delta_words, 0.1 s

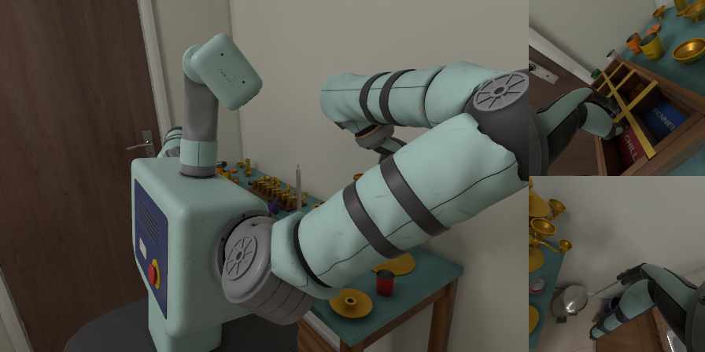R 231 245 554, 1 100 0, 100 -1 -6, 81, tips 13 -10 103, 18 89 104, 3 90 105. L -305 541 1424, -1 100 6, 51 6 -86, 4, tips 13 -31 104, 18 -48 105, 3 -48 105. Base. Camera 580, -2 33 94, 100 6 0

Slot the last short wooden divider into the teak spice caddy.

R right 0t500500500 L down 1 open 1t500501500i500499500m500499500 B500500500
